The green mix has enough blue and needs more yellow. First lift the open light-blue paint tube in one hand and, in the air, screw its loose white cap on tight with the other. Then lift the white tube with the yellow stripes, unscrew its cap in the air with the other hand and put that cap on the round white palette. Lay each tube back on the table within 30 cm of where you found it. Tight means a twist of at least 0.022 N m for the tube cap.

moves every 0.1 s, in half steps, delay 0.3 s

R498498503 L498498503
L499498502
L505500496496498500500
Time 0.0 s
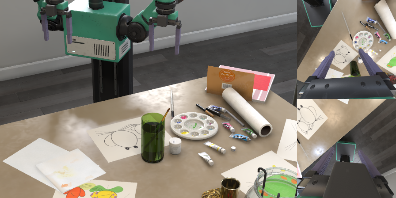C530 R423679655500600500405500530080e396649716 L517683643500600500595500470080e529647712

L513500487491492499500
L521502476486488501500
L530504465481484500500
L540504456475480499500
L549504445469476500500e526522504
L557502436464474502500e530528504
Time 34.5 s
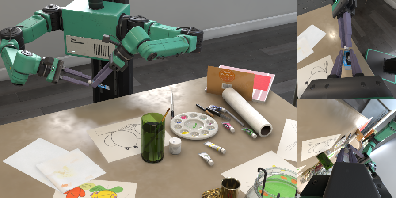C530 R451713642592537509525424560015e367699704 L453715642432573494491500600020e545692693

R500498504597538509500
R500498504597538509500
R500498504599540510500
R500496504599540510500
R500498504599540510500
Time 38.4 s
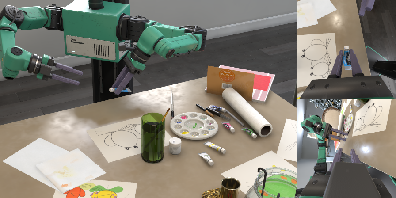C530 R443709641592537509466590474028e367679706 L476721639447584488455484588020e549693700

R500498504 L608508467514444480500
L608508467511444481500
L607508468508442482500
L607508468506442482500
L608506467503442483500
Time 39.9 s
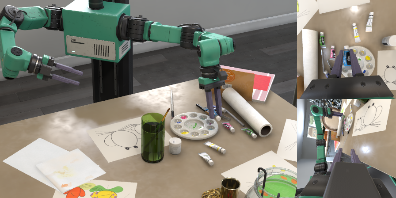C530 R443709641592537509466590474028e366679707 L566729610519595477416503446020e545689694

L551540484487476490500
L526552492494488494500
L508552498
L500544500
L498530503
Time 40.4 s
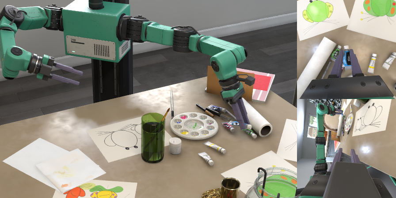C530 R443709641592537509466590474028e366679707 L589735603538589475445500417020e537689684

L497516505498500499510
L498504503498500499505
hold
hold
hold
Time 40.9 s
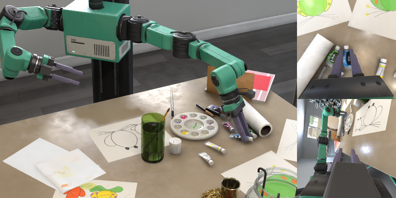C530 R443709641592537509466590474028e366679707 L590746602540588475447500415020e537693684

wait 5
L497496505
hold
L498496503
hold
hold
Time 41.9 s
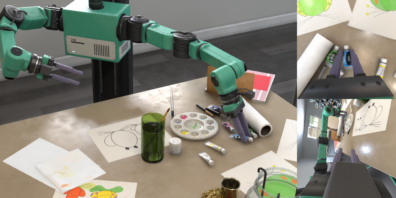C530 R443709641592537509466590474028e366679707 L590746602540588475446500416025e538693684

L490478508
L478458513500502500500
L457444509501506503500
L437440500501512503500
L415456475502526501500
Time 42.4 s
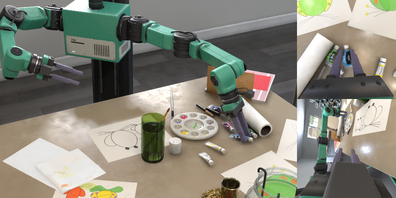C530 R443709641592537509466590474028e366679707 L589744603540588475446500416025e539692686

L402480453502536501500
L407494449502534501500
L425498458501528503500
L458508473499518502500
L489518484499508502500
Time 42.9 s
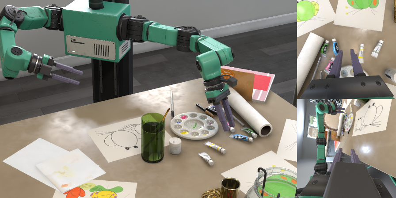C530 R443709642592537509466590474028e366679707 L571733598534589468432500427025e541690688

L502520492
L502514497
L501504498
L499498502
hold
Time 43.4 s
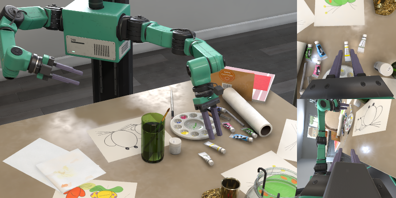C530 R443709641592537509466590474028e366679707 L561737590528589465422500437025e536690683

hold
L506518494
L514538485500498500500
L512538484
L508528491
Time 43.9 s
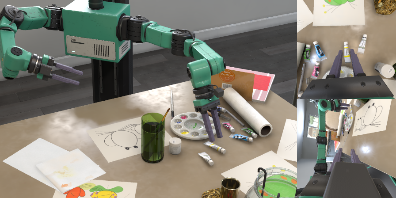C530 R443709641592537509466590474028e366679707 L561738590528589464422500437025e536691683

L504512498
hold
hold
L498498503498498499475
hold
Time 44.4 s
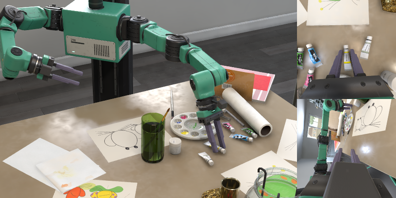C530 R443709641592537509466590474028e366679707 L564746586528589465423500437025e530693678

L498498503500500500500
hold
hold
hold
L498474503
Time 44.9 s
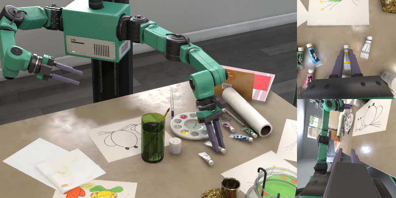C530 R443709642592537509466590474028e366679707 L564746586529589465423500436016e530694678

L494444506
R498498503 L487414513
L480396518503502499500
L460412528508518502500
L438442538511536504500
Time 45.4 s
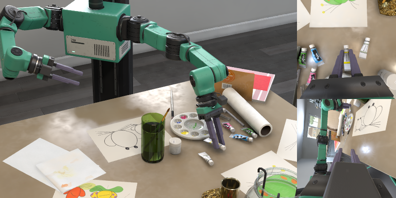C530 R443710641592537509466590474028e366679707 L564741586529589465423499436016e531691678

L422470545515548506500
L412486550515554509500
L407494552514556511500
L404496552513558510500
L401496553510558511500
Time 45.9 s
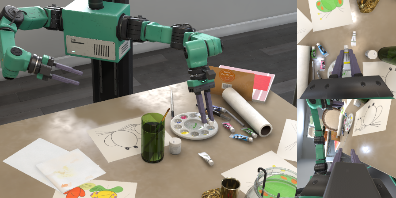C530 R443709641592537509466590474028e366679707 L551722594518592465410502456016e537686685

L403496554507558511500
L404496552505560515500
L404496552502560515500
L404496552498558515500
L404494552495558516500
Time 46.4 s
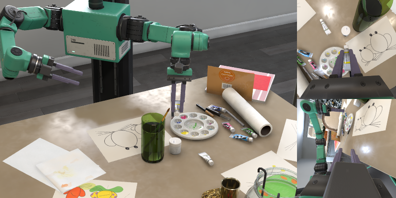C530 R443709641592537509466590474028e366679707 L526721607494595471400496508016e543689691

L403494554493558516500
L403494554491558515500
L404494552488556516500
L404492552486556520500
L404492552483554520500
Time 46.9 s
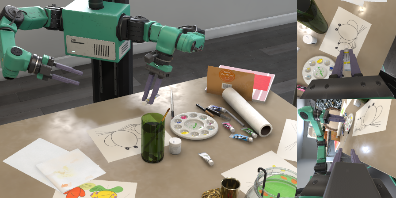C530 R443709641592537509466590474028e366679707 L500720621468592478420486559016e546692696

L406492553481552521500
L407492552478552522500e503500507
L410492549478548522500
L420488536483536518500
L433486523488522512500
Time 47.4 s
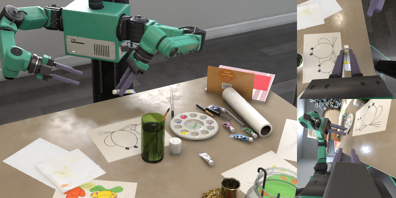C530 R443709641592537509466590474028e366679707 L475718635445583487462489592016e547693697

L452486511494510506500
L469488505
L485492502499500502500
L495496501
hold
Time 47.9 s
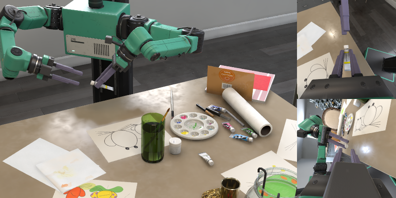C530 R443710641592537509466590474028e366679706 L455716643433574494490499600016e545693694

hold
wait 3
L502500501
hold
L499498502
hold
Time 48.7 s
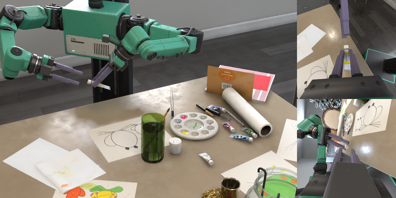C530 R443709641592537509466590474028e366679706 L454715642433574494490499600016e545693693

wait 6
R519508504
R536516505
R538516506
R529510506
R514504504
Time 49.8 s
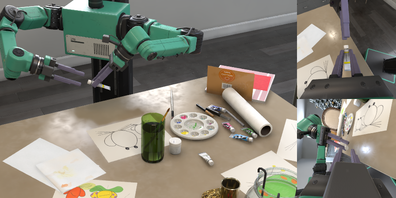C530 R446711642592537509466590474028e367679706 L454715642433574494490499600016e545693693

hold
hold
R500498504500500500492
hold
hold
R499498502500500500492
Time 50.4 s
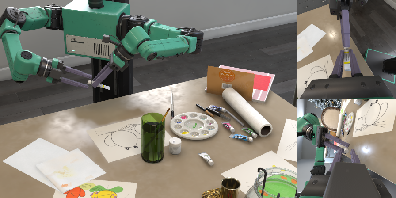C530 R451713642592537509466590474028e369680705 L454715642433574494490499600016e545693693

R499498502500500500492
R498498503500500500493
hold
hold
R499498502492498498500
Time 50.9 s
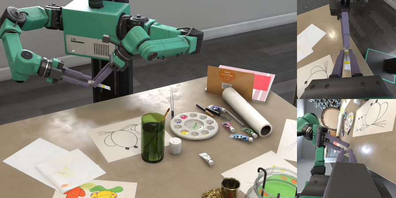C530 R451713642592538509466590475015e369680705 L454715642433574494490499600016e545693693

R499498502458484496500
R498498503421468492500
R498498503406462490500
R498498503404462489500
R499498502404460489500
R499498502404460489500
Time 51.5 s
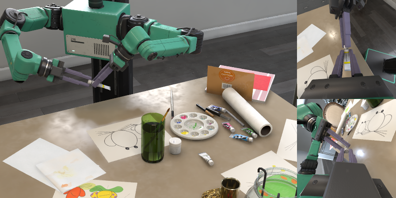C530 R451713642592538509473579444015e368682705 L454715642432573494490500600016e545693693

R499498502404462489500e498516499
R498498503401462490500
R498498503401460490500
R498498503404460489500
R499498502404462489500
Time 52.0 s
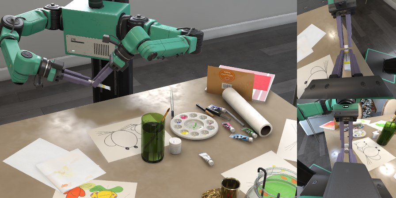C530 R451713642592537509509502400015e367688704 L454715642432573494490499600016e545693693

R498498503404462489500
R498498503404460489500
R498498503401460490500
R498498503401462490500
R498498503404462489500e501512498
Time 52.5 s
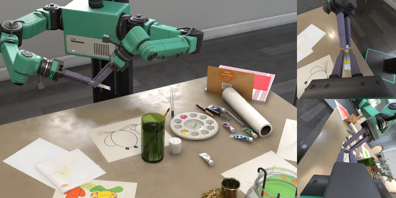C530 R451713642592538509537423448015e366694704 L454715642432573494490499600016e545693693

R498498503404460489500
R498498503404460489500
R498498503404460489500
R498498503403460491500
R498498503401460490500
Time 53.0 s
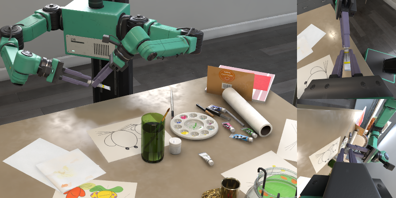C530 R451713642592538509530415544015e367698704 L454715642433574494491499600016e545693693

R498498503402460488500
R498498503404460489500
R498498503404462489500
R498498503404462489500e504506498
R498498503403460491500
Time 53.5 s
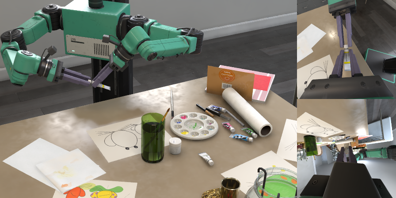C530 R451713642592537509496487599015e368703703 L454715642433574494490499600016e545693693

R498498503403460491500
R499498502410464491500
R499498502443478494500
R498498503480492498500
R498498503
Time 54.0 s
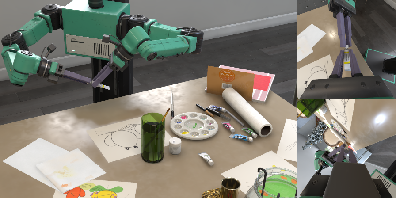C530 R451713642592537509466570563015e370705703 L454715642433574494490499600016e545693693

R498498503500500500500
R499498502500500500510
R499498502500500500507
hold
hold
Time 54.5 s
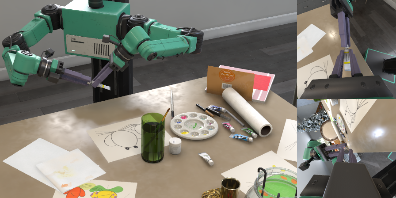C530 R451713642592537509462584540015e370706703 L454715642433574494490499600016e545693693

R498498503506504501500
R498498503542518504500
R498498503579532508500
R499498502597538509500
R499498502602540509500
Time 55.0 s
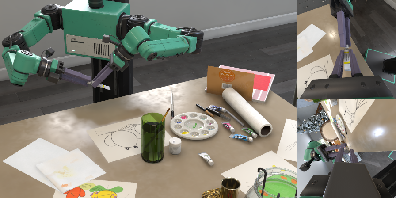C530 R451713642592538509463581546022e370706703 L454715642433574494490499600016e545693693

R501498503602542509500
R500498504601542511500e491484504
R498498503601540511500
R498498503602542509500
R499498502602542509500
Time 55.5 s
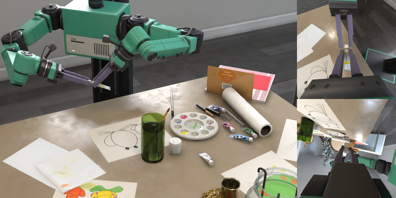C530 R451713642592537509488504599022e369704703 L454715642433574494490499600016e545693693

R499498502599540510500
R500498504599540510500
R498500503601542511500e495482501
R498498503601542511500
R499498502601542511500
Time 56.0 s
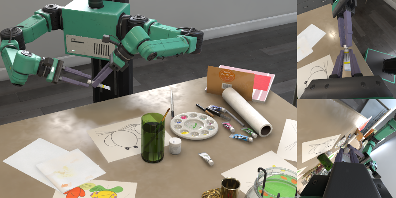C530 R451713642592537509526422558022e368700703 L454715642433574494490499600016e545693693

R499498502602540509500
R499498502600540508500e500480500
R498498503599540510500
R498498503601542511500
R498498503601542511500
